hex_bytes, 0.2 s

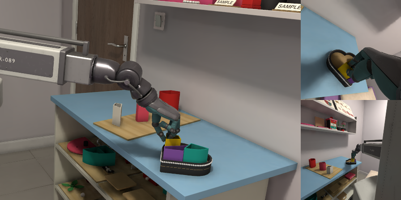R 81 399 1036, 7 100 2, 98 -8 16, 0, tips 15 42 121, 23 58 122, 5 53 123, -8 28 65, -17 31 57. Base. Camera 490, 2 27 96, 100 -8 0

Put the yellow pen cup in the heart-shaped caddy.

7FE7F5834800800800FFF800800800800800800800800800800800800800800800800800800
